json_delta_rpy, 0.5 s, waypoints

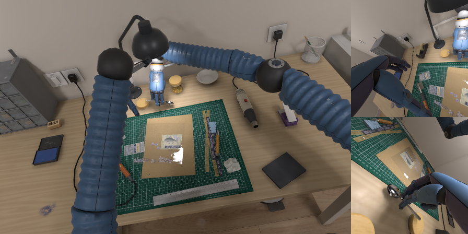R 980 -293 791, 14 9 -99, -56 83 0, 4, tips 15 30 144, 24 49 142, 6 49 142, -9 33 64. L 890 -67 1033, 0 0 -100, -100 0 0, 116, tips 15 27 139, 23 -111 142, 6 -111 142, -11 -112 137. Camera 358 172 1574, 49 -42 -77, -77 -61 -16

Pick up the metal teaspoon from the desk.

{"right": {"position": {"x": 4.7, "y": -0.5, "z": 0.8}, "rotation": {"roll": 0.9, "pitch": -1.3, "yaw": -0.9}, "grip": 0.00, "thumb": {"thumb_x": -0.3, "thumb_y": 3.5, "thumb_z": 0.0}, "index": {"index_x": -1.0, "index_y": -1.7, "index_z": -0.2}, "middle": {"middle_x": -0.1, "middle_y": -1.8, "middle_z": -0.9}, "ring": {"ring_x": 0.0, "ring_y": 0.0, "ring_z": -0.1}}, "left": {"position": {"x": -0.2, "y": -0.2, "z": 0.1}, "rotation": {"roll": -0.1, "pitch": -0.1, "yaw": 0.0}}}
